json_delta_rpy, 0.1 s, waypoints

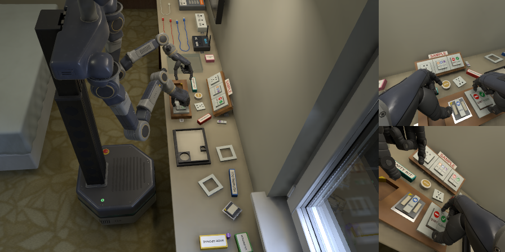R 408 66 55, 0 0 -100, 100 -1 0, 37, tips 15 12 124, 15 84 126, 6 44 74, -10 40 66, -21 39 60. L 435 202 125, 0 -53 -85, -100 0 0, 40, tips 15 -9 124, 15 -84 126, 6 -43 74, -10 -40 66, -22 -39 59. Base. Camera 252 -1131 1327, 11 63 -77, 99 -11 6

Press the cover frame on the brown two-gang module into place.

{"right": {"position": {"x": 0.0, "y": -0.2, "z": -4.9}, "rotation": {"roll": 0.5, "pitch": 0.4, "yaw": 0.0}, "grip": 0.41, "thumb": {"thumb_x": 0.1, "thumb_y": -3.1, "thumb_z": 0.0}, "index": {"index_x": 0.0, "index_y": 0.8, "index_z": 0.0}, "middle": {"middle_x": 0.0, "middle_y": 0.0, "middle_z": -0.6}, "ring": {"ring_x": -0.1, "ring_y": 0.1, "ring_z": 0.5}, "little": {"little_x": -0.1, "little_y": -0.6, "little_z": 0.4}}, "left": {"position": {"x": 0.2, "y": -0.2, "z": 0.6}, "rotation": {"roll": 0.8, "pitch": -0.2, "yaw": 0.0}, "thumb": {"thumb_x": 0.1, "thumb_y": 0.1, "thumb_z": 0.0}, "index": {"index_x": 0.0, "index_y": 0.5, "index_z": 0.0}, "middle": {"middle_x": -0.3, "middle_y": -0.1, "middle_z": -0.4}, "ring": {"ring_x": 0.0, "ring_y": 0.0, "ring_z": 0.1}, "little": {"little_x": 0.2, "little_y": 0.0, "little_z": 0.0}}, "base": {"forward": 0.0, "left": -0.5, "turn_left": 0.0}}
